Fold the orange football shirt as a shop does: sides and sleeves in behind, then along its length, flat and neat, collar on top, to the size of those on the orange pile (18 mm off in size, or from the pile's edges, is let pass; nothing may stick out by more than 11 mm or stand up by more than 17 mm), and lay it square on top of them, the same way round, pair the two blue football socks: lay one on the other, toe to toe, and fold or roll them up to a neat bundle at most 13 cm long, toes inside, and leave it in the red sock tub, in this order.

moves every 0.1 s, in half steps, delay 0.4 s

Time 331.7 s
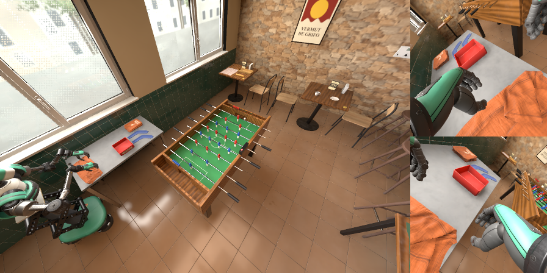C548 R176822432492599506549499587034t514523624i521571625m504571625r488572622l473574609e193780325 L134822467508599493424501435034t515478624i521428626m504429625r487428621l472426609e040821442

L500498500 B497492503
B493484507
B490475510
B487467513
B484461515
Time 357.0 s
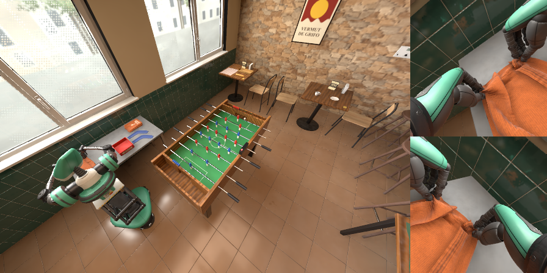C548 R085858495494599489406498535000t516536625i522552626m502550625r488547622l472549609e195812490 L066856465507599511572502431000t517461625i522446627m507450625r488453622l473451609e109813362

R508460494 L506462496
R508460492500500498500 L508460494498500498500
R512458491 L512458491
R515456489498500498500 L515458489
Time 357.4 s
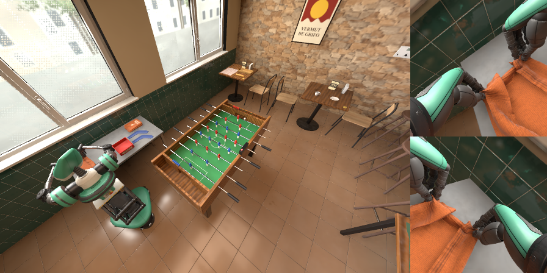C548 R085851495494599489406498535000t515537625i522552626m501551625r488547622l472549609e196809491 L066849464507599509572502431000t517461625i522446627m507450625r488453622l473451609e108811361

R517458489 L517458489500500498500
R519462487 L519460487
R521464487 L521462487
R521464485e515484513 L521464487
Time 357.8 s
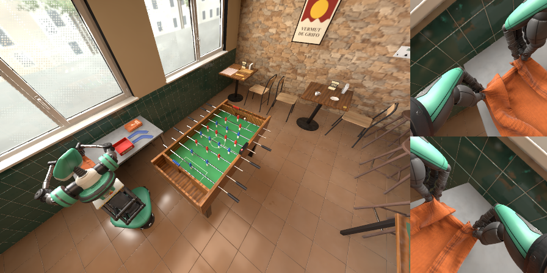C548 R087843494495599489406499535000t515537625i522552626m501551625r488547622l472549609e197807492 L068842463508599509572501431000t517461625i522446627m507450625r488453622l473451609e108808360

R521466485e515484513 L521466485500500502500
R519470485 L521470485e495484482
R519474487500500500500 L519476487
R517476487 L517478489
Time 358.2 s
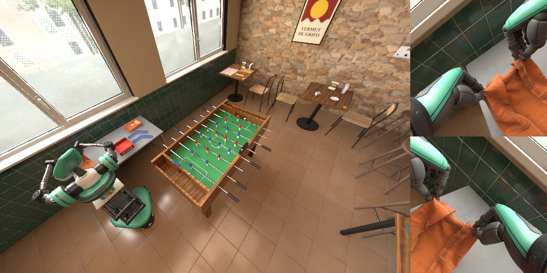C548 R092834491495599489406499535000t515537625i522552626m501551625r488547622l472549609e201804496 L073832460508599509572500431000t517461625i522446627m507450625r488453622l473451609e106805357

R517482489 L515480489
R512486491500498500500 L512484491
R506492494 L508492494
R502496498500500500500
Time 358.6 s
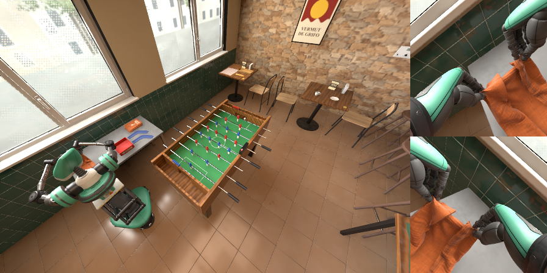C548 R096829488495599489406499535000t515537625i522552626m501551625r488547622l472549609e203802498 L077827457507599509572501431000t517461625i522446627m507450625r488453622l473451609e105803353

hold
R500500500
hold
hold
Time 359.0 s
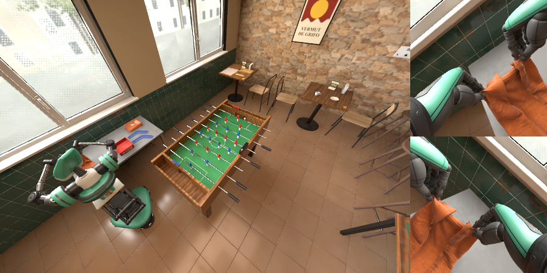C548 R098826486495599489406499535000t515537625i522552626m501551625r488547622l472549609e204801498 L079825456507599509572501431000t517461625i522446627m507450625r488453622l473451609e105802352

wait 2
B499500500
B491500500
B478500500
B463500500
R510490493502500502500 L510490493502500502500 B452500500
B443500499
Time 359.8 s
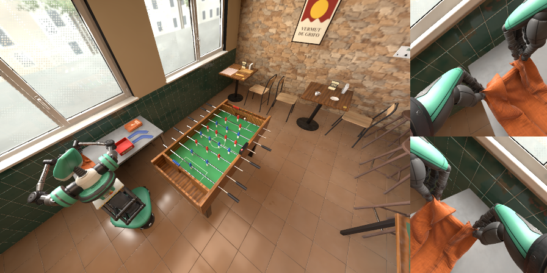C548 R098827486495599489406499535000t515537625i522552626m501551625r488547622l472549609e204801498 L079825456508599509572501431000t517461625i522446627m507450625r488453622l473451609e105802352

B439500499
L500500500 B438500499
B440500500
B446500500
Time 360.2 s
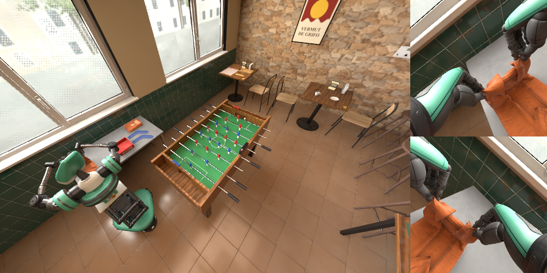C548 R114827475495599490406499535000t515537625i522552626m501551625r488547622l472549609e221801487 L095825444507599510572501431000t517461625i522446627m507450625r488453622l473451609e122802340

B455500500
B466500500
B479500500
hold
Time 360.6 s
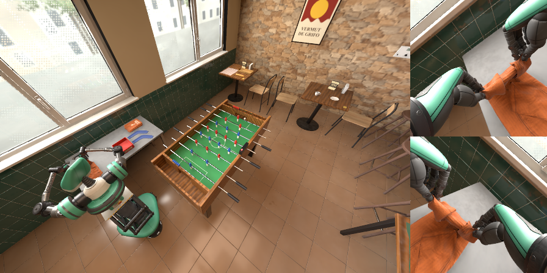C548 R136826460494599490406498535000t515537625i522552626m501551625r488547622l472549609e242802472 L117825429507599510572502431000t517461625i522446627m507450625r488453622l473451609e143803326

hold
hold
hold
hold
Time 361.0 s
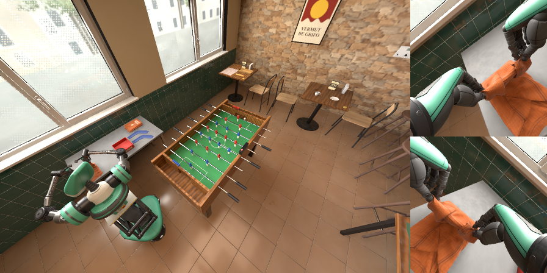C548 R144826454494599490406498535000t515537625i522552626m501551625r488547622l472549609e250802466 L125824423507599510572502431000t517461625i522446627m507450625r488453622l473451609e151803320

hold
hold
hold
hold
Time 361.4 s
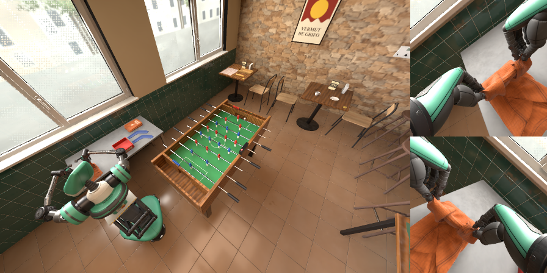C548 R143827455495599490406499535000t515537625i522552626m501551625r488547622l472549609e250802466 L124825424507599509572501431000t517461625i522446627m507450625r488453622l473451609e151803320

hold
R510506493502500504500 L510508493502500504500
R519518487506500508500 L519518487506500508500
R527528481509500512500 L523530479509500512500
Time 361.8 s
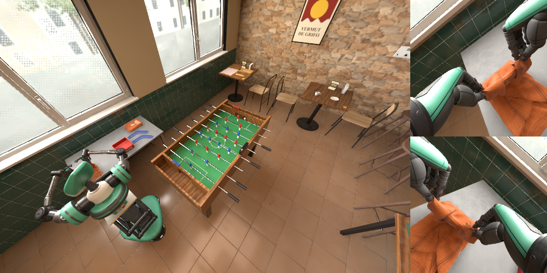C548 R143827455495599490406499535000t515537625i522552626m501551625r488547622l472549609e250802466 L124825424507599509572501431000t517461625i522446627m507450625r488453622l473451609e151803320

R533534478509500516500 L529536477511500515500
R535542474511498519500 L533542474511500519500
R537546474511498519500 L535546474511500519500
R537548474511500519500 L535550474511500519500
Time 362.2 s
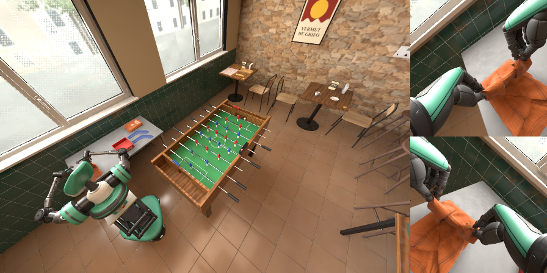C548 R146830452489599493407492535000t515537625i522552626m501551625r488547622l472549609e255805468 L127829422502599513572508431000t517461625i522446627m507450625r488453622l473451609e151805315

R535550474511500519500 L535550476511500517500
R531550476511500517500 L531548478511500517500
R529546479509500514500m504488494 L527546479509500514500
R523538485507500512500 L523538485507500510500e511514477
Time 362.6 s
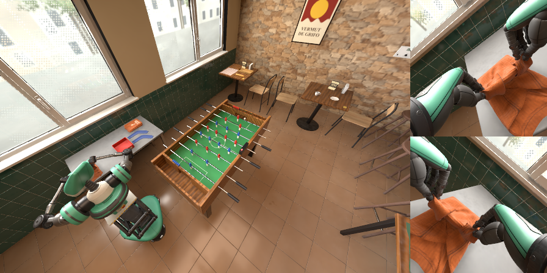C548 R154840447475597501409476533000t515537625i522552626m501551625r488547622l472549609e267812471 L134838417488597522570524432000t517461625i522446627m507450625r488453622l473451609e153812304

R517528489506498508500 L519528489506500508500
R510516495 L510514495
hold
L498500500
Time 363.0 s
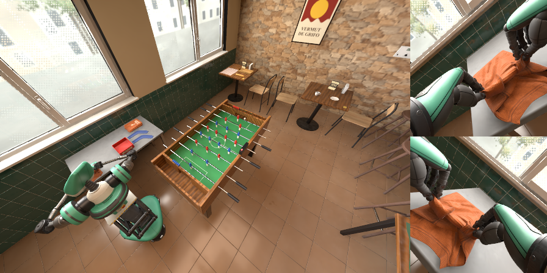C548 R159848443465593507412465531000t515538624i522552626m505552626r488547622l472549609e273817471 L139847413478594528567535434000t517461625i522446627m507450625r488453622l473451609e155816298

hold
hold
hold
hold
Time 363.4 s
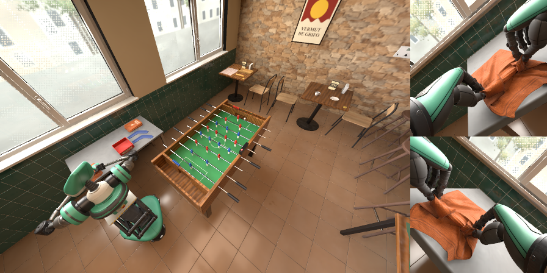C548 R161851442463592508412462530000t516538625i522552626m508552626r488547622l472549609e277820470 L140850412476592530566538435000t517461625i522446627m507450625r488453622l473451609e156817296

hold
hold
R500500498500500502500
hold
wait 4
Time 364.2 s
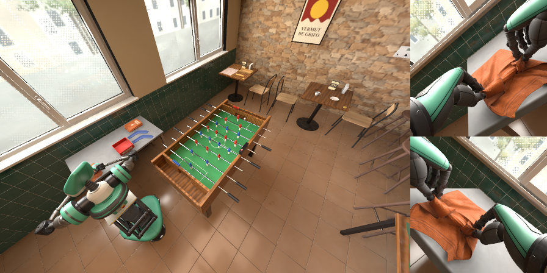C548 R160851442462592508413461530000t516538625i522552626m508552626r488547622l472549609e277820470 L140850412476592530566538435000t517461625i522446627m507450625r488453622l473451609e156817296

R500498500500500498500i496475487
Rt503531484i497484492m497493495r499506501l499506501 Lt502468484i497519492m498505497r499494501l498494501
R500500500498500498500t500505496i499505499m496508499r499514501l498518502 L500500500498500498500t499496496i499496499m498489500r499484501l497483502
R500500502498500496500t499483500i499519500m497521500r499524501l500525500 L500500500496500496500t498518500i499482500m498477502r499474500l499477501
R498498502496500494500t500477500i499522499m498522500r500523499 L500500500496500494500t498524500i498480500m498474501r500474500l501478499
R498500500496500494500t500475501i499522499m499518500r501515499l501510499 L500500500496500494500t499526500i497479497m498478499r501485499
R500500500496500496500t500489500i499510499m499508500r501508499l501507499 L500500500496500494500t499512500i499490498m499492499r501494499l501492499
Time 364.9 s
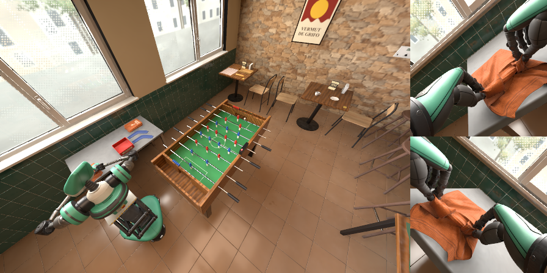C548 R160851442463593508412462530000t516538625i522552626m508552626r487548622l472550610e276820470 L140850412476592530566538435000t517461625i523446627m507450625r488452622l472450609e156817296

R500500500496500496500t500498500m500502500e494490504 L500500500496500496500t500502500i499497499m500499500
R500500500496500494500i500499500 L498500500496500496500
R500500500498500494500m500499500 L498500502496500494500m500502500
R498500500498500496500 Li500501500m500501500
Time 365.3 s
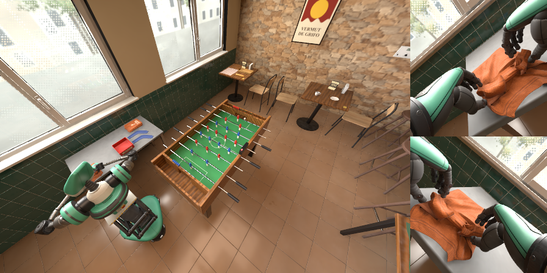C548 R160851442467594506411467531044t515517624i521576625m504576625r487574622l471575610e275819471 L140850412480594527567533434045t515483624i521424625m504422625r487424622l472424610e156817297

R498500500496500496500i500499500 L500498500498500496500
L500498500498500496500
R500498500498500498500
hold
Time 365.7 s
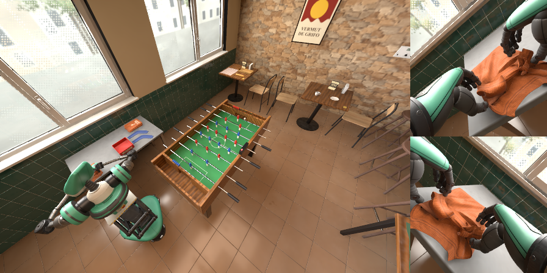C548 R160852442470595504410471532045t515517624i521577625m504577625r487577622l472579609e274817471 L140851412484596524569529433044t515483624i521423625m504423625r488424621l472421610e155816298

hold
hold
R498494502496500494500 L498494500494500494500
R494486504493500488500 L494486502491500488500
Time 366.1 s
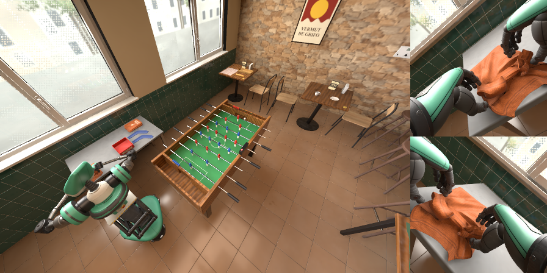C548 R160852442472596502409473532044t515517624i521576625m504576625r487577622l472579609e273817471 L140850412486596524569527433044t515483624i521424625m504424625r488424621l472421610e155816298

R492478506489500481500 L490478505489500481500
R490476507487500477500 L490476505487500479500
R490474507485500477500 L490474507487500477500
R490474507485502477500 L490474505487500477500
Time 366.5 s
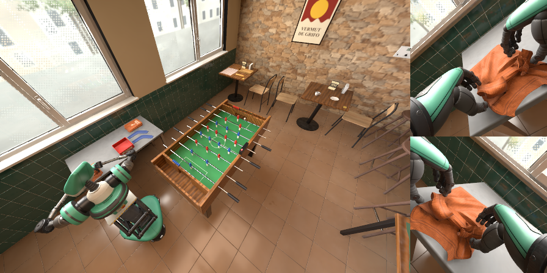C548 R160850442477597500408478533044t515517624i521576625m504576625r487577622l472579609e271816471 L139849413490597520570521432044t515483624i521424625m504424625r488424621l472421610e155815300

R492476506489500481500 L492478506487500481500
R494482504491500486500 L494482504491500486500
R496490502 L498490502494500492500
hold
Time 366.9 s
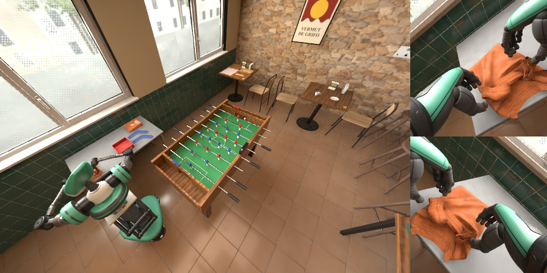C548 R158846444493599490406497535044t515517624i521576625m504576625r487577622l472579609e264811470 L138844413506599511572503431044t515483624i521424625m504424625r488424621l472421610e153811305

R500498500500500500500
hold
hold
R498498500498500498500t500497500i500503500m500503500r500503500l500503500 L500500502500500498500t500503500i500498500m500497500r500497500l500497500
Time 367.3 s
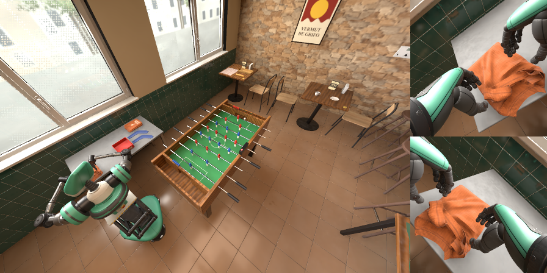C548 R157843444500599485406505534044t515517624i521576625m504576625r487577622l472579609e261810470 L137842414513599506572494431044t515483624i521424625m504424625r488424621l472421610e152810309

R496498498496500496500t500491500i500509500m500509500r500509500l501507500 L498500506498500494500t500508500i500492500m500492500r500491500l501492500
R496500498494498494500t500490500i500511500m500510500r500511500l501507500 L498500508496500492500t500511500i500490500m500490500r500489500l501490499e497492514
R496500496492498492500m500508500 L498498508497502490500m500492500
R494500498490498492500 L498498508497502488500
R494500498490498492500 L500500508495500486500l500499500
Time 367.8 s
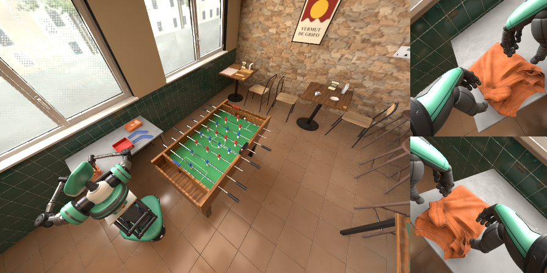C548 R157843444502599484406507534050t515514624i521579625m504579625r487580622l472582609e259809469 L137842414515599506572493431049t515485624i521421625m504421625r488420622l472418610e152810310

R496502500489498489500 L500502506495500486500
R496502500489500487500 L500502506495502486500
R496502500489500487500 L500502504495502484500
R498502498489498487500 L502504504495502484500
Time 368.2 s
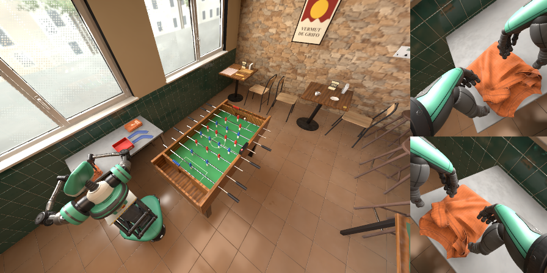C548 R156843443508597478407515532065t515507624i521587625m504587625r487588622l473586609e256809468 L137842416524597502570484431065t515494624i521414625m504413625r487412621l473411609e151809313

R504512496490498492500e494498498 L506514498497500488500
R510522493494500494500 L510522495496500492500
R516518491 L517518489
R521510487498500498500 L519510487
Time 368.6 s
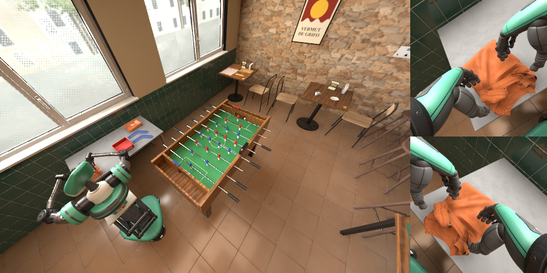C548 R156844443518594470408527530065t515507624i521587625m504587625r487588622l473586609e252809466 L138843417535593498567473431065t515494624i521414625m504413625r487412621l473411609e152809317

R521504485 L519504485
R521502485500500500500 L521502485
R523502485 L523500485
R523502485 L523500485
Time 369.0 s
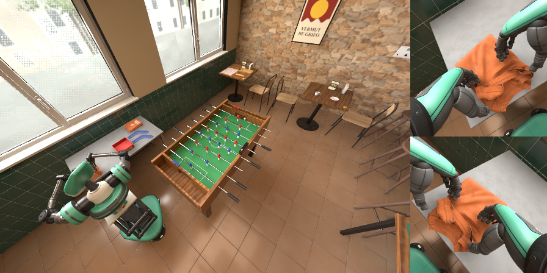C548 R159847441521592467409531529065t515507624i521587625m504587625r487588622l473586609e254810467 L141847415539592496566469431065t515494624i521414625m504413625r487412621l473411609e152811316

R523500485 L523500485
R521500483502500500500 L521500485
R519500485 L519500485500500502500
R519500487500500502500 L519498485
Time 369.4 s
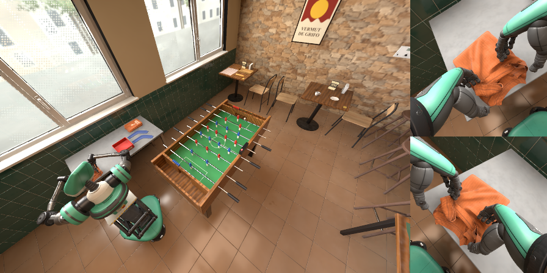C548 R163848438520592467409530529065t515507624i521587625m504587625r487588622l473586609e258811468 L145847412539592497566470431065t515494624i521414625m504413625r487412621l473411609e152812312

R517498489 L517500487e499494484
R512498491 L514500491
R506500494 L508498494
R502500498 L502498498
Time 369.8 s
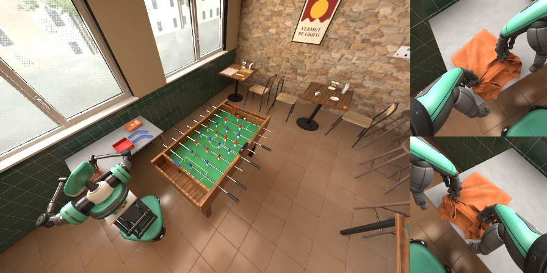C548 R167848435520593468409530529065t515507624i521587625m504587625r487588622l473586609e260811469 L149847409538593497566471431065t515494624i521414625m504413625r487412621l473411609e152812309

hold
hold
hold
R506500494 L506500496502500500500
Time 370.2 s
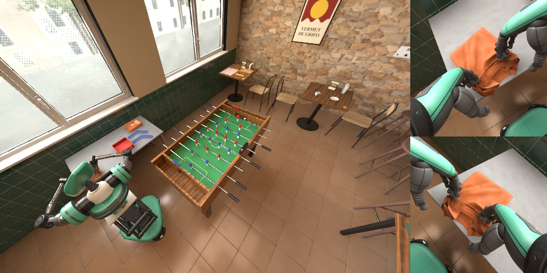C548 R169848433519593467409529529065t515507624i521587625m504587625r487588622l473586609e262812470 L151847407538593497566470431065t515494624i521414625m504413625r487412621l473411609e152811307

R512500491502498502500 L512500493502500502500
R519500485504498504500 L519500487502500504500
R523502483504500504500 L523500485504500504500
R525502481504500506500e524498507 L525502483504500506500
R525502481504500506500e526496507 L527502481504500506500
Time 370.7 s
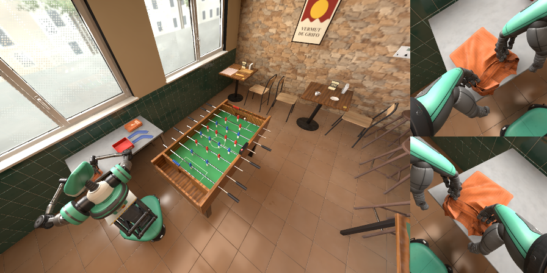C548 R170848432519593468409529529065t515507624i521587625m504587625r487588622l473586609e263812470 L152847407537593497566471431065t515494624i521414625m504413625r487412621l473411609e152812306

R525502481504500506500 L527502481504502506500
R525504481504500506500 L525502483506502506500
R521502483504500506500 L521502485504500506500
R515500489504500504500 L517500489502500504500
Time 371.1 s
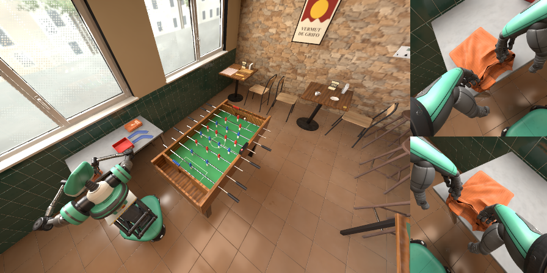C548 R175849429515594471407524529065t515507624i521587625m504587625r487588622l473586609e268812471 L157848404533594500568476430065t515494624i521414625m504413625r487412621l473411609e153812301

R508500494502500502500 L508500492502500502500
hold
L502500500
hold
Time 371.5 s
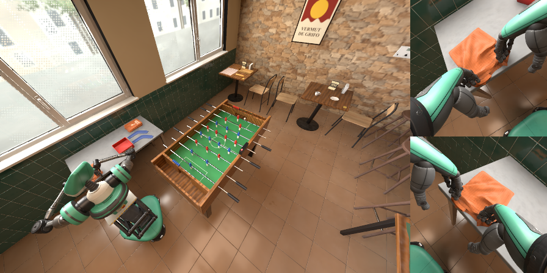C548 R179849426511596473406519530065t515507624i521587625m504587625r487588622l473586609e271813472 L161848401529596503568481429065t515494624i521414625m504413625r487412621l473411609e154812297

R500498498 L502498500
R504490496502500504500 L502490496500500506500
R506480496506502508500 L504480494501498510500
R508472496509504510500 L506472494503496514500
R504468498513502513500 L504470496505498516500
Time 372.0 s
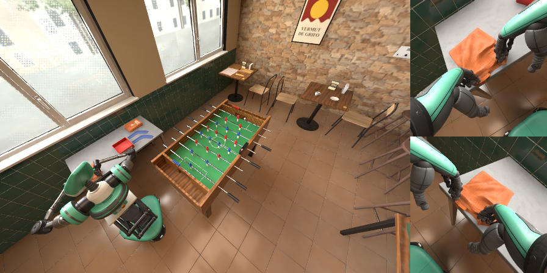C548 R180849425510596474406518530065t515507624i521587625m504587625r487588622l473586609e272813472 L162848400529596503568482429065t515494624i521414625m504413625r487412621l473411609e154812296

R498468506515502515500 L496470500507498518500
R491470514515502517500 L486470503509498520500
R485474519513502515500 L478474507509498520500
R481478525511502515500 L473478511507500518500
